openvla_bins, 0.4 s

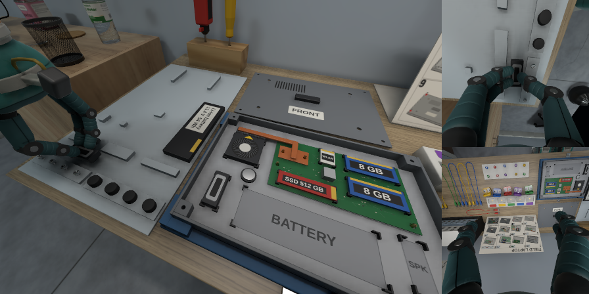R 468 -201 -155, 0 66 75, -93 -28 24, 126, tips 0 -75 146, 12 74 147, -12 74 147. L -239 -4 269, 0 66 75, -32 71 -62, 5, tips 0 11 146, 12 -10 147, -12 -10 147. Base. Head 22 49. Camera 236, 0 -66 -75

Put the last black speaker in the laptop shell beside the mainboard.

128 128 128 128 128 128 255 128 128 128 128 128 128 128 128 128 179 119 104 129 105 102 0 128 128 128 128 128 128 128 128 128 128 128 128 128 128
